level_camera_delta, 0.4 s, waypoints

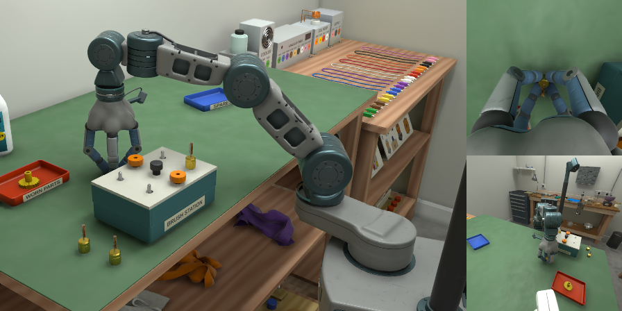R -239 574 1105, 0 100 0, 19 0 -98, 15, tips 0 -18 158, 17 0 158, 0 16 158, -18 0 157. Base. Camera 1653, 2 44 90, 100 -5 0

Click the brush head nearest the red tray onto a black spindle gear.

R500500500501500502485t500517491i477500486m500475485r523500487 B500500500
